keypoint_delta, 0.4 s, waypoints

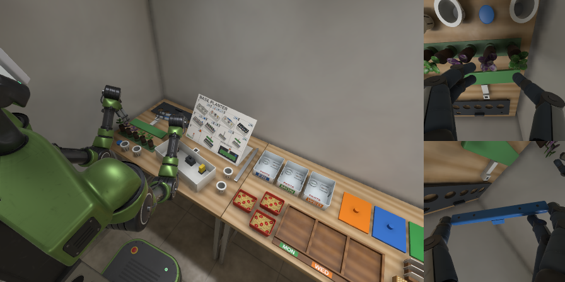R -237 804 1011, -57 37 73, -78 -52 -35, 126, tips 0 -80 142, 12 86 139, -12 64 149. L -542 821 1016, 10 99 10, -75 1 66, 60, tips 0 39 145, 12 -38 146, -12 -38 146. Base. Camera 976, 2 71 71, 100 -2 0

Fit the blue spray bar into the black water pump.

R494468477499477511541426547t500514505i500475510m500500500 L500500500
